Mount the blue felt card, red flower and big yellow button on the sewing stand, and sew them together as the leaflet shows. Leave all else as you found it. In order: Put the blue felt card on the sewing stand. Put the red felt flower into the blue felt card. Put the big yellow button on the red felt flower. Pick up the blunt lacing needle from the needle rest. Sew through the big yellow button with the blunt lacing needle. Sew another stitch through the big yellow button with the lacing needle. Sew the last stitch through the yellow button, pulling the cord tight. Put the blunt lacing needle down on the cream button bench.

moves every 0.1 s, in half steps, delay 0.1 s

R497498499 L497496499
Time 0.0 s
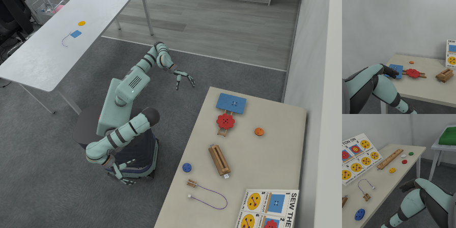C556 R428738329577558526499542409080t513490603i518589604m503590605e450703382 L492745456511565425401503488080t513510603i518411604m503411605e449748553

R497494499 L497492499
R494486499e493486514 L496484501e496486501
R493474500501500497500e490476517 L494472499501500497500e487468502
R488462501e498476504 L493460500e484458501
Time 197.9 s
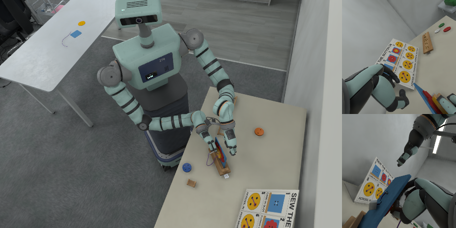C556 R525750353532563430507424435000t516530590i518542592m506538552e434742399 L539728346505598483472518594010t514477591i515444592m505464562e546726438

hold
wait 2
Rt501505498i499496498
Rt500500501i500499500
Rt500499500i500501500
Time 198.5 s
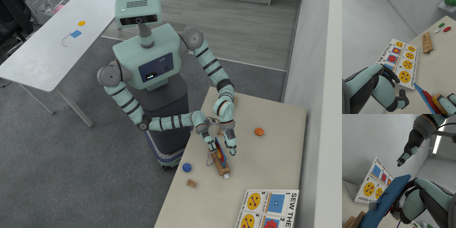C556 R525750353532564430507424435000t516530590i517542592m506538552e434742398 L539728346505598483472518594010t514477591i515444592m505464562e546726438

Rt500498499i501502500
Rt500497499i501503500
Rt499493500i499510500m500499504
Rt499493501i499511500m500498506
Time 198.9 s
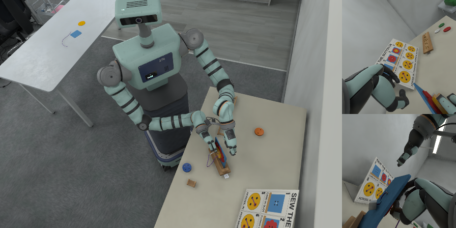C556 R525750353532564430507424435000t516528590i518544592m506538552e434742398 L539728346505598483472518594010t514477591i515444592m505464562e546726438

Rt499497500i498509500m500499507
Rt499501500i498504500m500500505
Rm500500504
R489498498i499500500 L503498505501504494500
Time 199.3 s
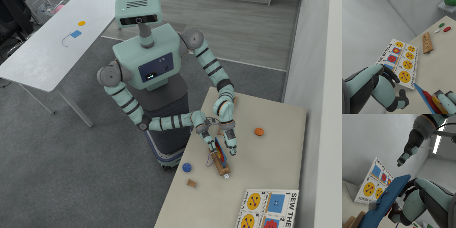C556 R525750353532564430507424435010t515523590i517554592m506536559e434742398 L539728346505598483472518594010t514477591i515444592m505464562e546726438

R471498493i499500500 L514498510506516484500
R457498490 L521496513508524476500
R455498487 L522496514507524474500
R464498483499492498500 L520496515508524473500
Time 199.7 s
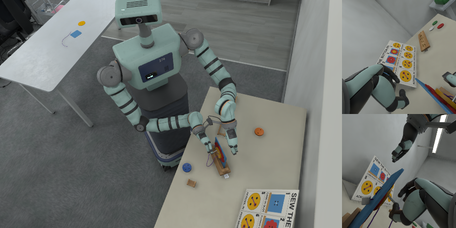C556 R520750352532564430507424435008t515524590i515555592m506536562e428744397 L543728348514598486483517597010t514477591i515444592m505464562e549724439

R481498479498480497500 L523498516509524474500
R495500482499474498500e458480449 L522500514508526476500
R503498486499476498500 L520500515507526474500
R512496492499484498500 L518500517508524473500
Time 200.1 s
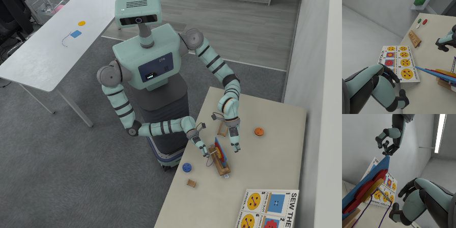C556 R515751348541563434514424437008t514524590i515555592m506536562e419743390 L548728351531594487505512599010t514477591i515444592m505464562e555722443

R521494503500492500500 L515502519509524474500
R524492510 L516504520508524476500
R522490512 L515504522508524476500
R521490510 L512506521509524474500
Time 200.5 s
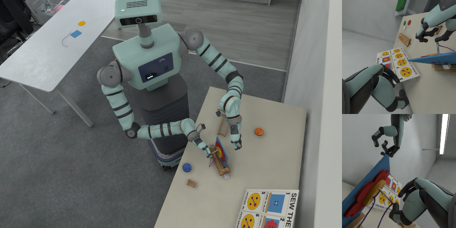C556 R520750348546562437519424438008t514525590i515555592m506536562e420741387 L553729355547587485526503597010t514477591i515444592m505464562e560720447

R520490508 L511506519508526473500
R519490507 L509508520508526473500
R519492507 L509508520508524476500
R514492507 L510508522508524476500
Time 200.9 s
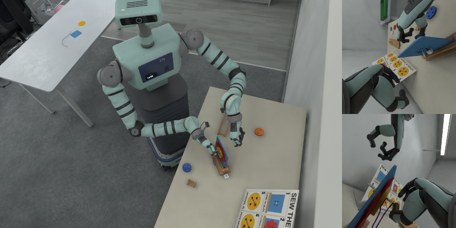C556 R525749349546562437519424438008t514525590i515555592m506536562e425740389 L556731359560577479543490590010t514477591i515444592m505464562e564719452

L508508523509524474500
R499496503 L507508522508524473500
R498496501 L507510522508524473500
L509510520508524476500
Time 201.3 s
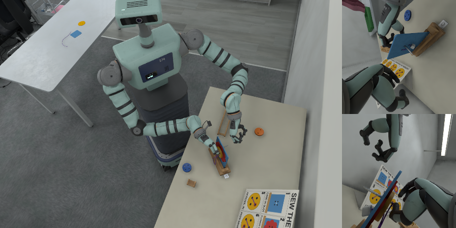C556 R527748350546562437519424438008t514525590i515555592m506536562e427739389 L559733363570565471556475579010t514477591i515444592m505464562e567718457

L505508518508524476500
L504508517509524474500
L503510515509526474500
L502510513508526473500
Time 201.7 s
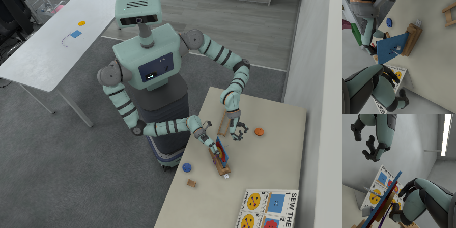C556 R527748350546562437519424438008t514525590i515555592m506536562e427739389 L561736367576553461563458566010t514477591i515444592m505464562e570717463

L500508514507524474500
L499508513508524476500
L501510512509524474500
L499510510508524473500
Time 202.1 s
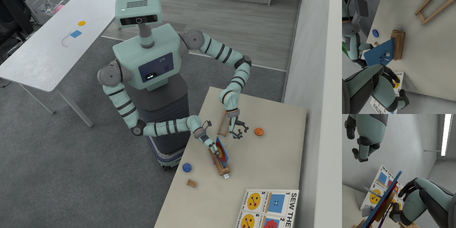C556 R527748350546562437519424438008t514525590i515555592m506536562e427739389 L562738369576540449564442550010t514477591i515444592m505464562e573715467

L497510509507524474500
L497510509508524476500
L497510509509524474500
L496508508508526473500
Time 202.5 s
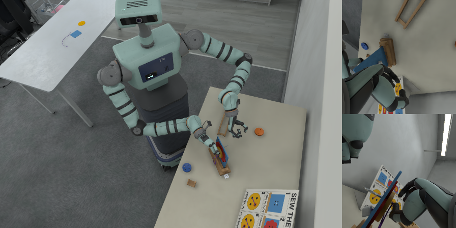C556 R527748350546562437519424438008t514525590i515555592m506536562e427739389 L562741371572529437559427534010t514477591i515444592m505464562e574713470

L497508507507526474500
L497510507508524476500
L496510508509524474500
L496508508508524473500
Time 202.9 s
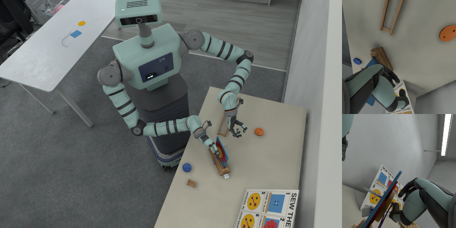C556 R527748350546562437519424438008t514525590i515555592m506536562e427739389 L562743372564519425548414519010t514477591i515444592m505464562e575711472

L496508505507524474500
L496508505508524476500
L497508507509524474500
L497508507508526473500
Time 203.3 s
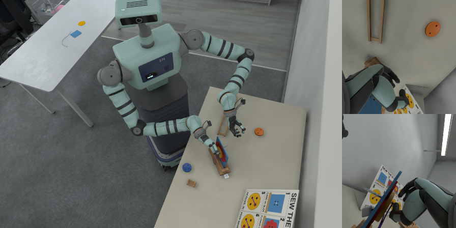C556 R527748350546562437519424438008t514525590i515555592m506536562e427739389 L561746373552512415532405506010t514477591i515444592m505464562e577709473

L496508505508526473500
L496508505508524476500
L497508507508524476500
L496506505505520479500
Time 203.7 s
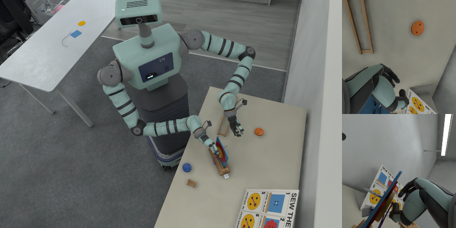C556 R527748350546562437519424438008t514525590i515555592m506536562e427739389 L560748374537509407512401495010t514477591i515444592m505464562e578707474

hold
hold
L498496501
hold
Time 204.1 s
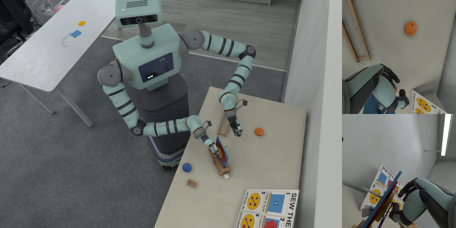C556 R527748350546562437519424438008t514525590i515555592m506536562e427739389 L560750374529508405503400492010t514477591i515444592m505464562e578706475

R485496496
R462496490e467502484 L498496501502500499500
R457492486505502504500
R470482484513504508500 L496496501
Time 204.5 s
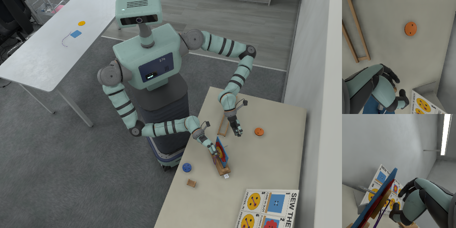C556 R524748349546562437519424438008t514525590i515555592m506536562e423740388 L560750374529509405503400492010t514477591i515444592m505464562e578705475

R487474487519504514500t500499500 L476498492500504500500
R498466489524506518500 L438502476498512501500
R504464488527506518500 L417506467498516501500
R507462488527506518500e543476495 L416506465500514500500
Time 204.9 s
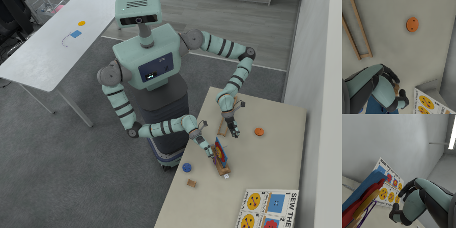C556 R520745346539573443523433430009t514524590i515555592m506536562e423739386 L556750372527509404502400491010t514477591i515444592m505464562e577707471

R505462489527506518500e548472496 L426500468500510500500
R505462489528506520500e552470501 L440500475
R508462490526506521500e554462498 L458498485
R509464492525506519500e551452490 L479496495
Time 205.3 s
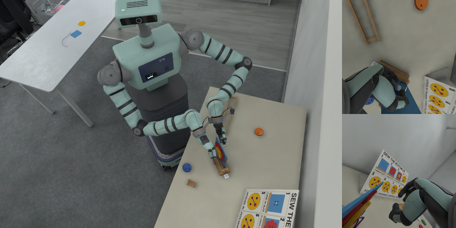C556 R521737343523589461528456415009t514524590i515555592m506536562e433733386 L538751364518509402502400491010t514477591i515444592m505464562e571713461

R512464492524506518500i500501500e548446489 L493498500
R516466494523506516500e549444494
R522474500518504512500e543444493
R532482508510502508500e536444493
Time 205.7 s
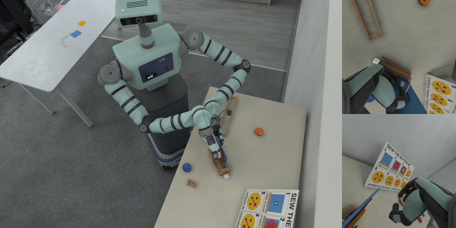C556 R524730342509597479529477407009t514524590i515555592m506536562e445722384 L535752363518509402502400492010t514477591i515444592m505464562e570714459

R531488510504502502500e526454492
R516492506e512472492
Re501488494
hold
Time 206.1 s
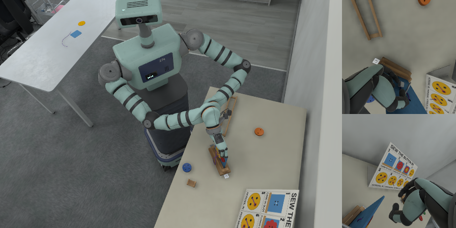C556 R530728344505598483529482406010t514524590i515556592m506536562e450713383 L535752363518509402502400492010t514477591i515444592m505464562e570715459

hold
hold
hold
hold
L502496492
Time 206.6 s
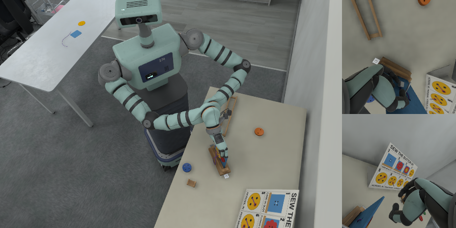C556 R530728343505598483529482406010t514524590i515556592m506536562e450712383 L535752363518509402502400492010t514477591i515444592m505464562e570714459

L503494483
L504494481
L504494481
hold
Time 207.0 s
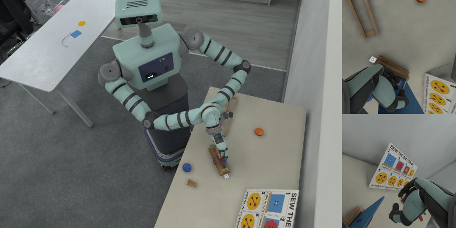C556 R530728343505598483529482406010t514524590i515556592m506536562e450713383 L537751359518509402502400492010t514477591i515444592m505464562e570714457

hold
L498496501
Lt500495500i500505500
hold
Li500506500
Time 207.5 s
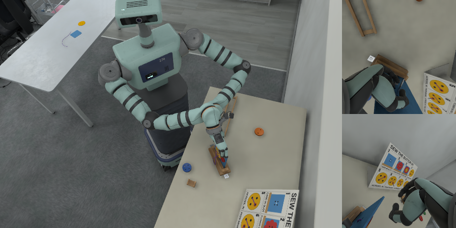C556 R530728343505598483529482406010t514524590i515556592m506536562e450713383 L537751359518509402502400492009t514476591i515445592m505464562e569713456

Li501506500
Li501506500
Lt500499499i501506499
Lt500497500i500505499
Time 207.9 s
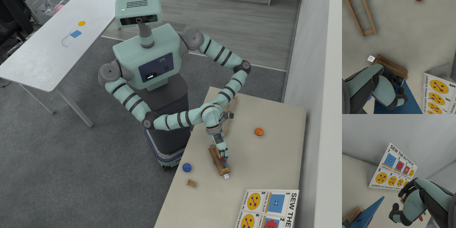C556 R530728343505598483529482406010t514524590i515556592m506536562e450713383 L537751358518509402502400492001t514472591i515452592m505464562e569713456

Lt500496500i500504499
Lt500496500
Lt500499499
Lt501498497i501504497m500500498
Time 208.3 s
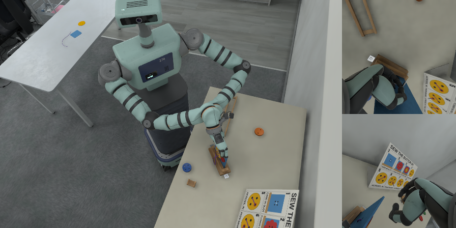C556 R530728343505598483529482406010t514524590i515556592m506536562e450713383 L537751358518509402502400492000t514469591i516456592m505464562e569713456

Lm500500497
Lt501496498i501504498
Lm500500497
hold
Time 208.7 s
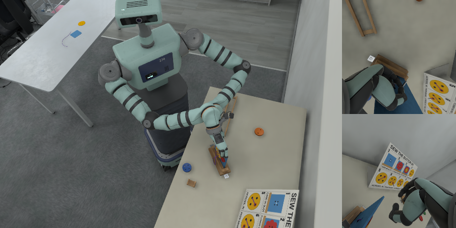C556 R530728343505598483529482406010t514524590i515556592m506536562e450713383 L537751358518509402502400492000t515470590i516457591m505464559e569713456

Lt500495498m500500497
hold
L504496502
L516496506m500499498
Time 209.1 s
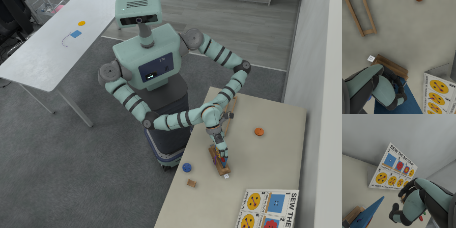C556 R530728343505598483529482406010t514524590i515556592m506536562e450713383 L537751358518509402502400492000t515470591i516457592m505464556e569713456

L524496510
L527494511
L526492514502496499500
L526490517501490497500e506500516
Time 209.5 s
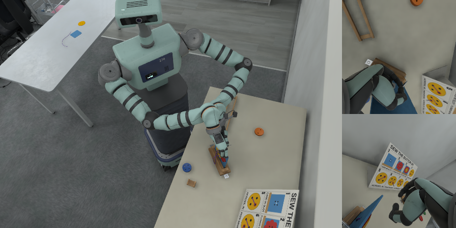C556 R530728343505598483529482406010t514524590i515556592m506536562e450713383 L542751360518509402502400492000t514470591i516457592m505463554e572711459

L525488519502484492500
L527484525504474488500
L526484528503468486500
L526484528503468486500
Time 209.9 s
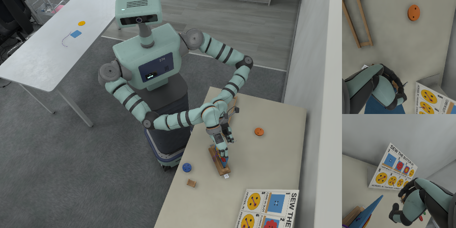C556 R530728343505598483529482406010t514524590i515556592m506536562e450712383 L549749365530509405498401490000t514469590i516457592m505463554e573711462

L530482530503470486500
L535480534502474489500
L545482538502480492500
L555482542501486494500
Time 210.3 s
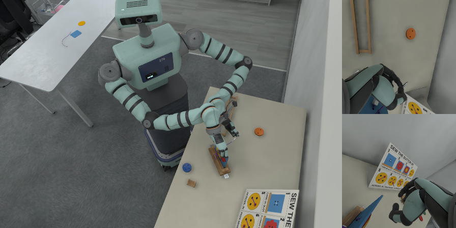C556 R530728343505598483529482406010t514524590i515556592m506536562e450712383 L557745372551507414492401487000t514469590i516457592m505463554e572712463

L563482547
L568482548
L567482546
L560482542
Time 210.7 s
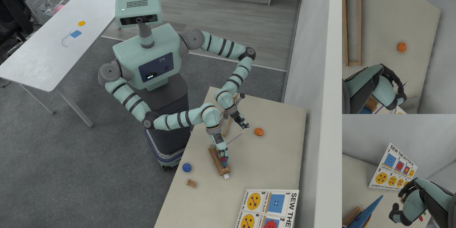C556 R530728343505598483529482406010t514524590i515556592m506536562e450712383 L572742382556507417490402485000t514469590i516457592m505463554e578705474

L547486534
L534488525501500497500
L524490518
L517492515
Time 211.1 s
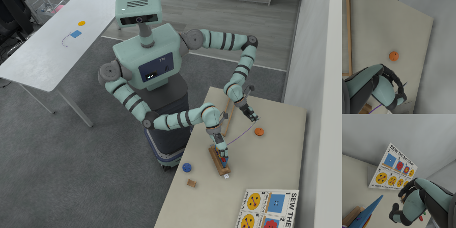C556 R530728343505598483529482406010t514524590i515556592m506536562e450712383 L583740390556506417490402486000t514469590i516457592m505463554e581697485

L516492513
L515492512
L515492512
L513492513
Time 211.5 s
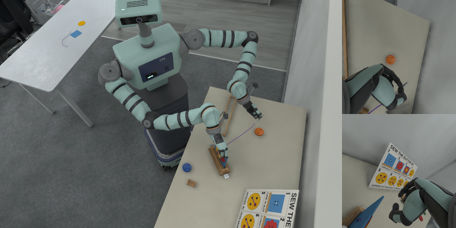C556 R530728343505598483529482406010t514524590i515556592m506536562e450712383 L587739392556506417489402485000t514469590i516457592m505463554e581694489

L514492514t502496498
L513494513
L511494509
L506496506
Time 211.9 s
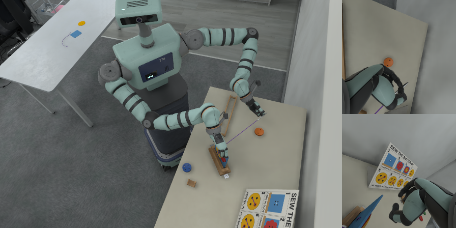C556 R530728343505598483529482406010t514524590i515556592m506536562e450712383 L591738395556506417489402485000t515469591i516457592m505463554e582691492

hold
L499496503
hold
hold
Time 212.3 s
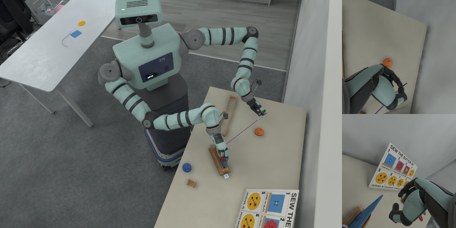C556 R530728343505598483529482406010t514524590i515556592m506536562e450712383 L592738395556506417489402485000t515469591i516457592m505463554e582690493

hold
hold
R471490493t500496500i500503500 L486512493513502508500
R445482486t500497500i500502500 L473528482524506518500
